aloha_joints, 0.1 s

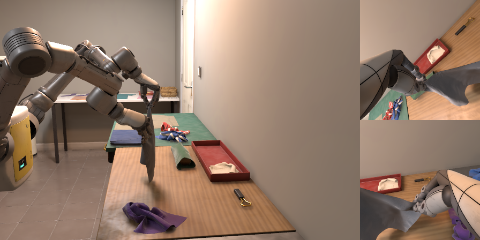R joints 140 60 -123 114 -101 42 -50, 603 -79 245, 27 52 -81, 88 -47 0, 0, tips 17 43 135, 24 54 136, 9 54 137, -12 51 131. L joints 133 52 -102 107 94 -80 74, 627 99 330, -3 26 -97, -100 -3 2, 0, tips 18 -47 134, 27 -53 135, 8 -52 136, -11 -52 132. Torso joints 556. Base. Camera 577 -1319 571, 13 97 -21, 99 -13 1
[2.321, 0.907, -1.774, 1.872, 1.644, -1.404, 1.292, 0.00, 0.018, -0.047, 0.134, 0.027, -0.053, 0.135, 0.008, -0.052, 0.136, -0.011, -0.052, 0.132, 2.449, 1.049, -2.150, 1.997, -1.769, 0.725, -0.867, 0.00, 0.017, 0.043, 0.135, 0.024, 0.054, 0.136, 0.009, 0.054, 0.137, -0.012, 0.051, 0.131, 0.556, 0.000, 0.000, 0.000]

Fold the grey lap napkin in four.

[2.301, 0.961, -1.756, 1.929, 1.628, -1.348, 1.330, 0.00, 0.022, -0.077, 0.119, 0.020, -0.035, 0.127, 0.006, -0.042, 0.130, -0.011, -0.052, 0.131, 2.449, 1.081, -2.163, 1.942, -1.613, 0.691, -1.184, 0.00, 0.021, 0.077, 0.118, 0.021, 0.036, 0.127, 0.006, 0.041, 0.130, -0.012, 0.052, 0.131, 0.557, 0.000, 0.000, 0.000]
